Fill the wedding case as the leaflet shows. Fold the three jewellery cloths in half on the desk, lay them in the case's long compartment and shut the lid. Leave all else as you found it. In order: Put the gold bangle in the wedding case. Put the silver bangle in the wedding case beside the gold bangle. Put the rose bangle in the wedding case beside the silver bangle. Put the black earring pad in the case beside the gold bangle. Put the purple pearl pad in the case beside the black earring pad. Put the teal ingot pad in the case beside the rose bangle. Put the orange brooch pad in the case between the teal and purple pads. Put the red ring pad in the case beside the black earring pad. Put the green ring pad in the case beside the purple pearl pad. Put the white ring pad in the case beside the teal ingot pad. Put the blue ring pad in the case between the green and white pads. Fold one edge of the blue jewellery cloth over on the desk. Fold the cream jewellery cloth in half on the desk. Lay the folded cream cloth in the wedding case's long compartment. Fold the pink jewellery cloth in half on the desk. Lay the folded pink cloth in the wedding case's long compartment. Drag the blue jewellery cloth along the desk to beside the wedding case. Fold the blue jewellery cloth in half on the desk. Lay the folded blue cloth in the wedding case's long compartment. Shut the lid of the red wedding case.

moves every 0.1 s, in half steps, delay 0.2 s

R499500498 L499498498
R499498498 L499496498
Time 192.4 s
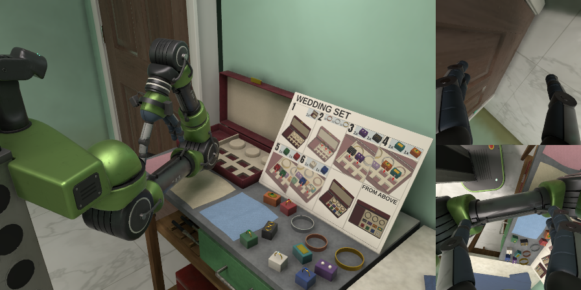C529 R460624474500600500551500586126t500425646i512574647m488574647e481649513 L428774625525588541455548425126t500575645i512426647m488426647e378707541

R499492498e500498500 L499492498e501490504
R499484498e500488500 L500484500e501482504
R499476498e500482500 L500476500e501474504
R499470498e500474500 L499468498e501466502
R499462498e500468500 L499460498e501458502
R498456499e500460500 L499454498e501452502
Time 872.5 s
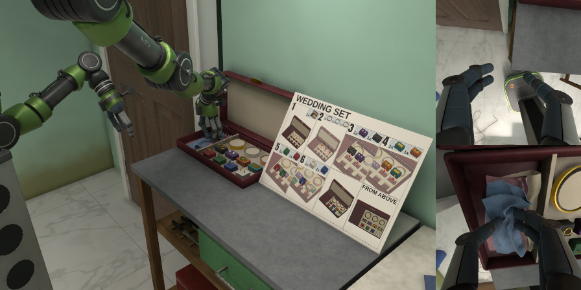C529 R489672582508600497564492423022t500480646i512518646m488518646e466580497 L419648553521596516561500421050t500534645i512467647m488467647e347614489

R499500496502500501500i500506500
R499498496502500501500
hold
R501498496502500501500
hold
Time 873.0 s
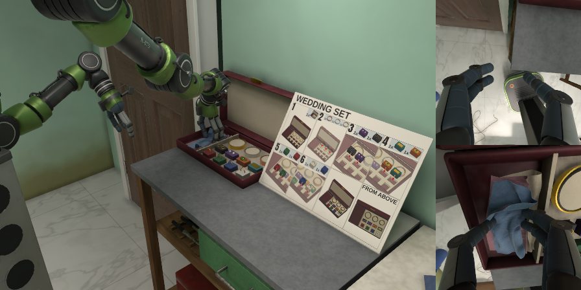C529 R489673582507600498564494423042t500470646i512530646m488528646e466581496 L419648553521596516561500421050t500534645i512467647m488467647e347614489

R499498496502500501500
hold
Ri500500501
hold
hold
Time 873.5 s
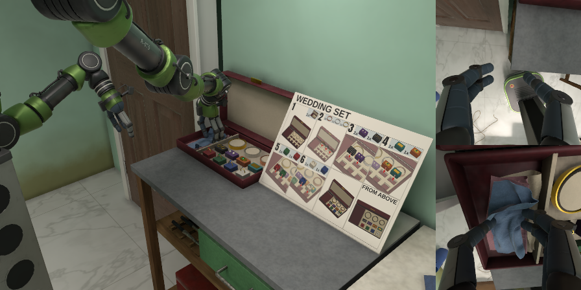C529 R489672582506600499564496423042t500470646i512530647m488528646e466582495 L419648553521596516561500421050t500534645i512467647m488467647e347614489

Ri500499500m500501500
hold
R499496496
R499494496
R499492496i500499500
R499490498
R499490498
R499490498
hold
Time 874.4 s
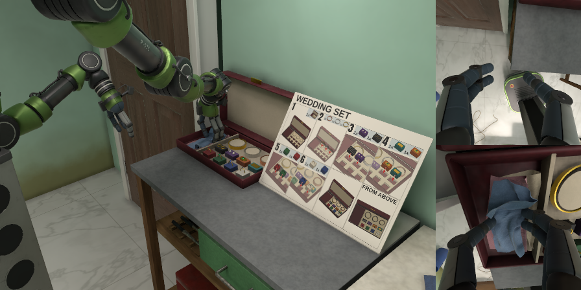C529 R489672582506600499564496423042t500470646i512529647m488529646e466583494 L419648553521596516561500421050t500534645i512467647m488467647e347614489

hold
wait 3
L498498499
R499488496e503484503 L498488499e502490501
R499472496e503468503 L499472498e502474501
R499456496e503452503 L499458498e503458503
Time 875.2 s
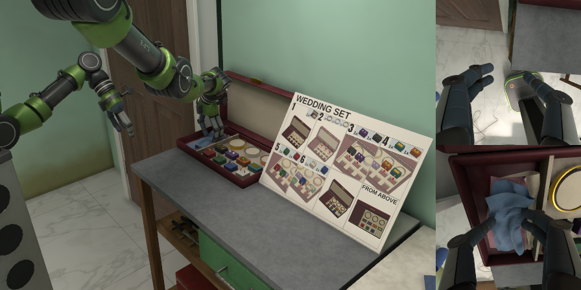C529 R489671582506600499564496423042t500470646i512529647m488529646e466584494 L419648553521597516561500421050t500534645i512467647m488467647e347614489

R497450497e503446505 L499454496e503452503
R497460497e503454505 L499462496e502460501
R497476497 L499478498
hold
R499496498
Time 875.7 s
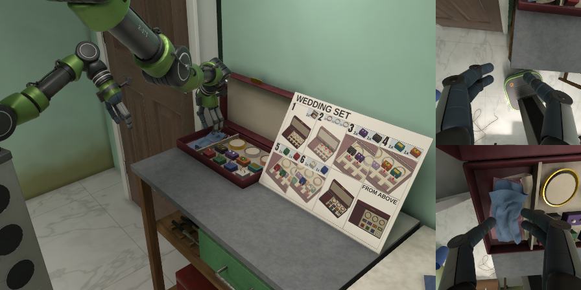C529 R489663582506600499564496423042t500470646i512529647m488529646e466576494 L419639552521596516561500421050t500534645i512467647m488467647e347607489

hold
hold
hold
R499498496502498499500t500506500i500494500m500495500
R499498498501498498500t500513500i500487500m500488500
R502500499505496495500t500511500
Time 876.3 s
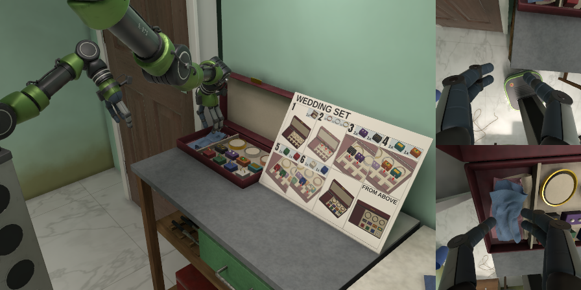C529 R489662582506600499564496423042t500470646i512529647m488529646e466575494 L419639553521596516561500421050t500534645i512467647m488467647e347606489

R502500501506494492500t500506500i500494500m500495500
R504502501509492487500m500499500
R505502503511490485500t500505499i500497499m500498500
R507502504511488480500t500501500i500499500m500497500
R508504506513486478500i500499500
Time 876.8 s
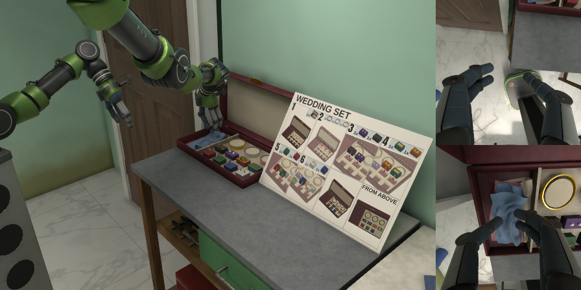C529 R490663583510599503566496425019t500482646i512517647m488519646e465577492 L419639553521597516561500421050t500534645i512467647m488467647e347606489

R510504506515486478500
R510506506517486477500t500499500
R510504508517484477500
R510506506516484475500
R510510506515486478500
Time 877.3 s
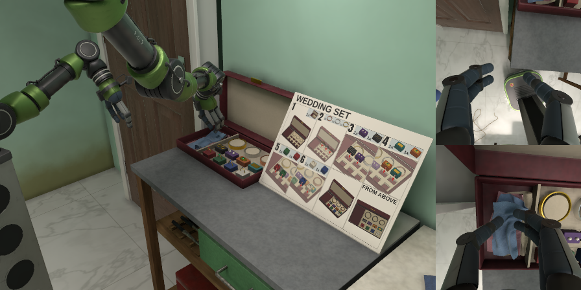C529 R492664585525596515572492432016t500483646i512516647m488516646e461583487 L419639553521596516561500421050t500534645i512467647m488467647e347606489

R508514506513488480500
R508522506509492487500
R505528503
R505526503
R504522501
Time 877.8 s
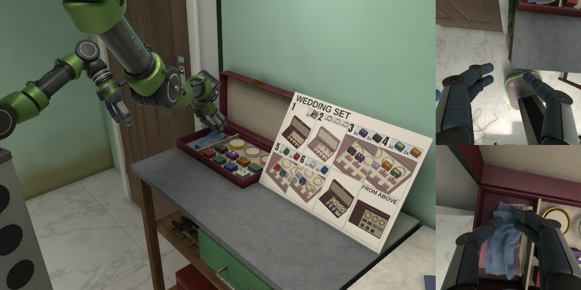C529 R495667587537589528577487438016t500483646i512516647m488516646e459586484 L419639553521596516561500421050t500534645i512467647m488467647e347606489

R502516499
R501510498
R499502498
hold
hold
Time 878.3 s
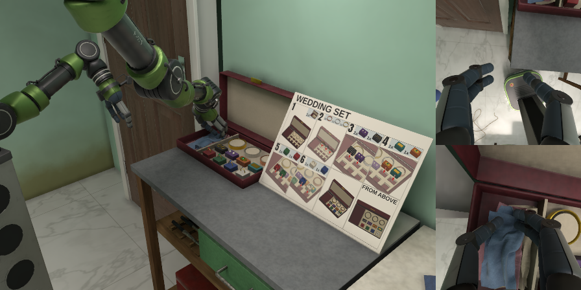C529 R496672588538588528578487438016t500483646i512516647m488516646e461582488 L419639553521596516561500421050t500534645i512467647m488467647e347606489

hold
R499500498499500498500
hold
R499500498497500495500
R499498498495500489500
R500498500493500487500m500500501
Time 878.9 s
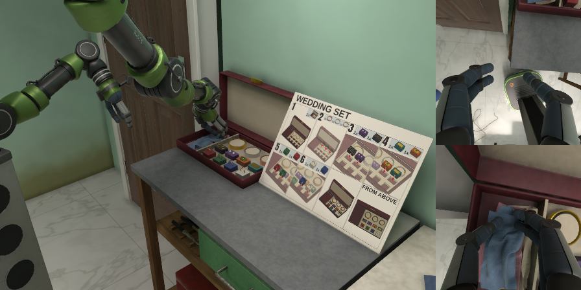C529 R496672588539588528578486438016t500483646i512516647m488516646e461582489 L419639553521596516561500421050t500534645i512467647m488467647e347606489

R502498501493500487500
R505496503495500489500
R509498502
R511498501
R511498501
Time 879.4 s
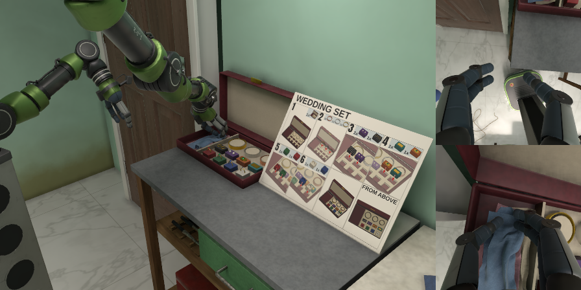C529 R496672589546585524576476440016t500483646i512516647m488516647e460579492 L419639553521596516561500421050t500534645i512467647m488467647e347606489

R508498500
R506498498m500500499
R503498497
hold
hold
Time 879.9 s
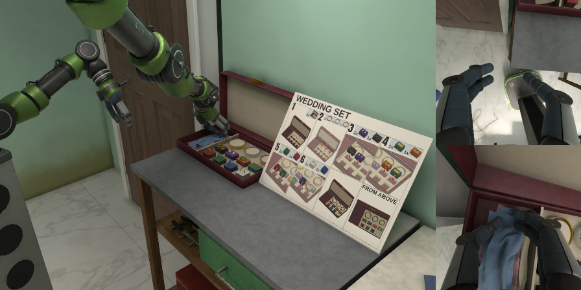C529 R499672590547585524576476440016t500483645i512516647m488515647e462575496 L419639553521596516561500421050t500534645i512467647m488467647e347606489

hold
R501494496e504486507 L499496498
R499484496e504474507 L499484498e502484501
R499466496e504460507 L499466498e502468501
R499448496e498462494 L499450498e503456503
R498432494e495472481 L499436496e503450505
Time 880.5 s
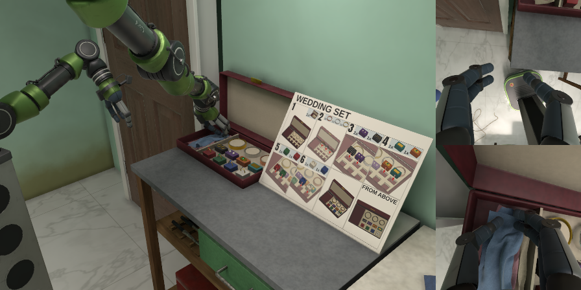C529 R499672590547585524576476440016t500483645i512516647m488515646e462573497 L419638553521597516561500421050t500534645i512467647m488467647e347605489

R498432492e495470481 L499436496e503448505
R498438494e498454494 L499442496e503448505
R499446496e502442506 L499448498e503448503
R499450498e505436511 L500454500e503448503
R498460499e509418529 L500464500e500450500
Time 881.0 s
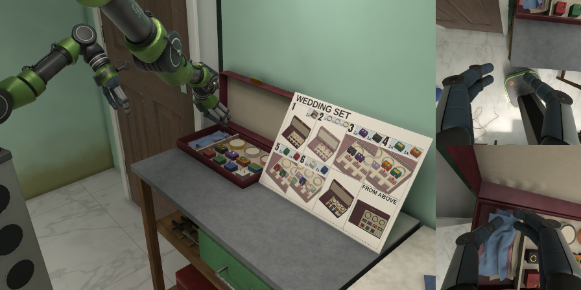C529 R499660589547585524576475440016t500483646i512516647m488516646e461566493 L419627552521596516561500421050t500534645i512467647m488467647e347594490

hold
hold
hold
hold
L499496498
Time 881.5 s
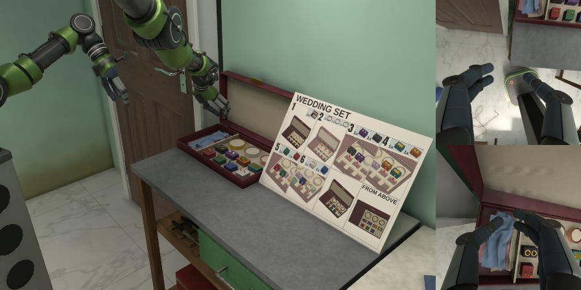C529 R499653590547585524576475439016t500483646i512516647m488516646e462553497 L419619553521597516561500421050t500534645i512467647m488467647e347586489

hold
R498494494t500497500i500503500m500503501
R498492492501498502500
R499486488501494502500m500503500
R500474484503490503500
R500464477505484505500
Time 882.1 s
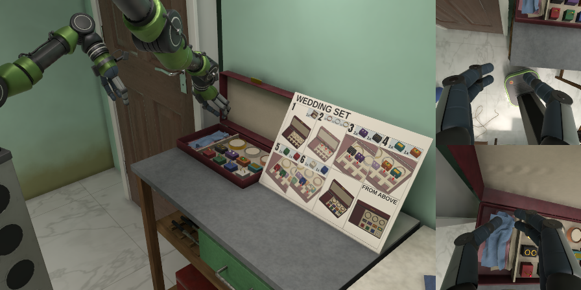C529 R499652589546585524576476440020t500481646i512518647m488518647e462555495 L419619553521597516561500421050t500534645i512467647m488467647e347586489

R498450469506478509500
R499440465509472512500
R500432461510468514500
R503432462509466510500
R507438469498468501500
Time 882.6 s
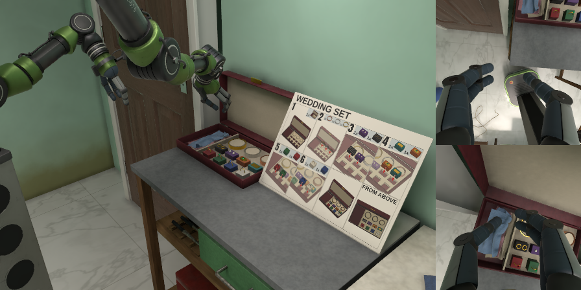C529 R498643584536587534586483451022t500480646i512519647m488519646e460568481 L419619553521596516561500421050t500534645i512467647m488467647e347586489

R512446476489472488500
R516452483480474480500
R519458485477476475500
R519460487477476475500
R521460484477476475500
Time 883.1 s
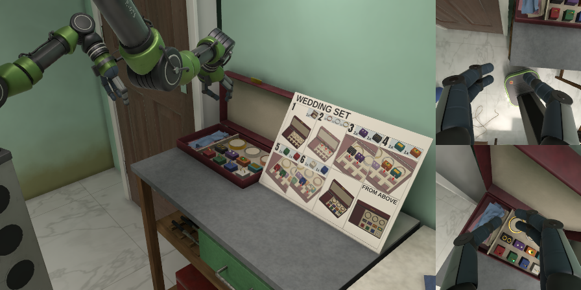C529 R501630579532587538594477473022t500480646i512519647m488519646e461571475 L419619553521596516561500421050t500534645i512467647m488467647e347586489

R521460484479476476500
R521460486479476476500
R519462485477476475500
R519460487477476475500
R519460487477476475500
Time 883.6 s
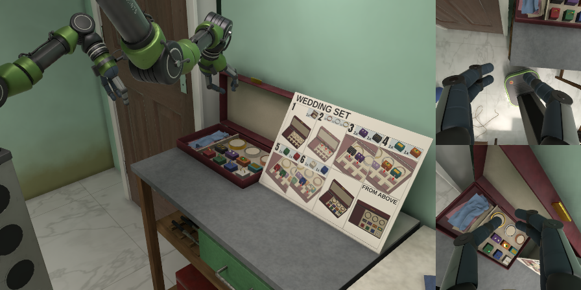C529 R506622575542586531590457496022t500480646i512519647m488519646e462569478 L419619553521596516561500421050t500534645i512467647m488467647e347586489

R519462487479476476500
R521462484479476476500
R523462486479476476500
R529464486481474482500
R539466490485470489500
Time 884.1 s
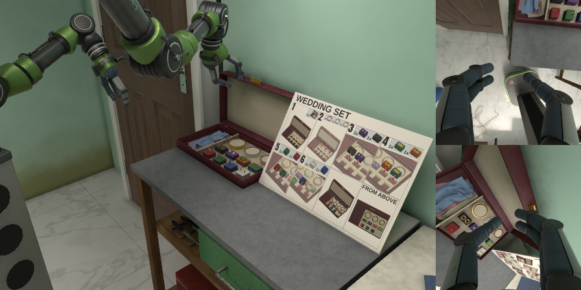C529 R511614573552581526579443521022t500480646i512519647m488519646e462567482 L419619553521596516561500421050t500534645i512467647m488467647e347586489

R551470491489466499500
R561474495491466506500
R560482499490470511500
R553490505489476515500
R542500510489486515500
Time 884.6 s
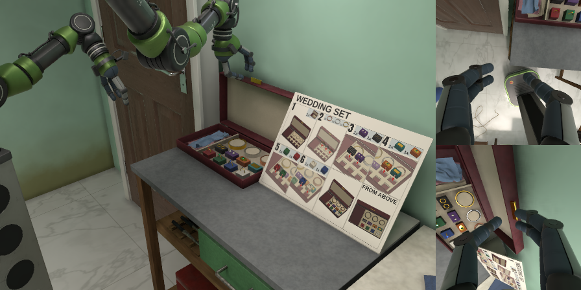C529 R521607571548582530569443545022t500480646i512519647m488519646e466563485 L419619553521596516561500421050t500534645i512467647m488467647e347586489

R532504510489494515500
R519504510491500513500
R510502506494500508500
hold
R501498498
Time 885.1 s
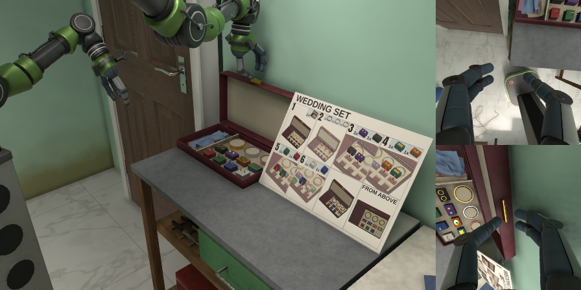C529 R529608574537589527570454554022t500480646i512519647m488519646e476551492 L419619553521597516561500421050t500534645i512467647m488467647e347586489

hold
hold
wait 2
R498500499
R498502499
R498506499499500502500
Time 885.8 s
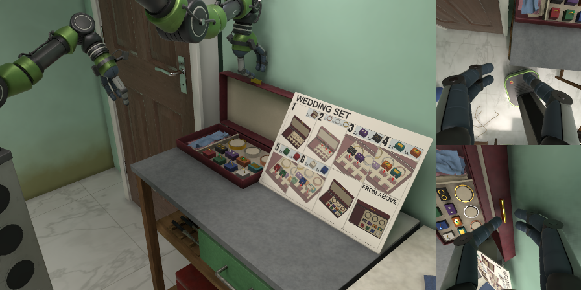C529 R529608574536590526571455555022t500480646i512519647m488519646e477549494 L419619553521596516561500421050t500534645i512467647m488467647e347586489

R498510499
R497512497
R497512497
R497512497
R498512499499500502500
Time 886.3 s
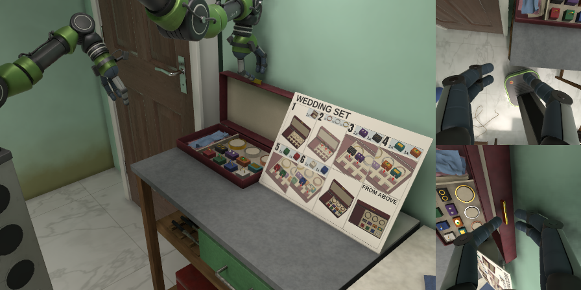C529 R529610574535590526571457555022t500480646i512519647m488519646e478548494 L419619553521596516561500421050t500534645i512467647m488467647e347586489

R498510499
R498510499
R497512497
R497512497
R497512495498500501500
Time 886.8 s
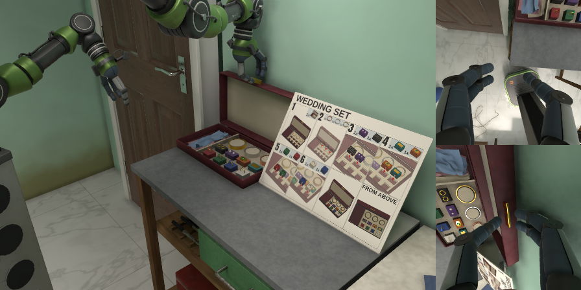C529 R529613574534591525572458555022t500480646i512519647m488519646e478546495 L419619553521596516561500421050t500534645i512467647m488467647e347586489

R494510493499500502500
R492508492
R490504492
R489500490498500501500
R486498487
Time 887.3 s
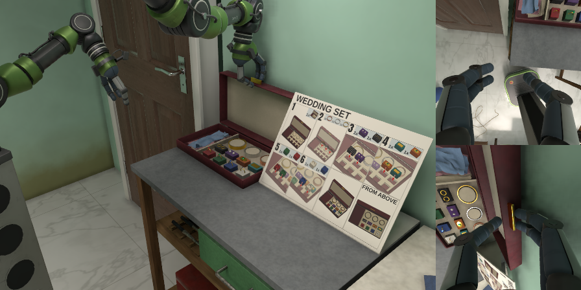C529 R528616573533591524572459556022t500480646i512519647m488519646e479546496 L419619553521596516561500421050t500534645i512467647m488467647e347586489

R486494487499500502500
R486494487m500499500
R487494489
R487496489
R487496489i500499499
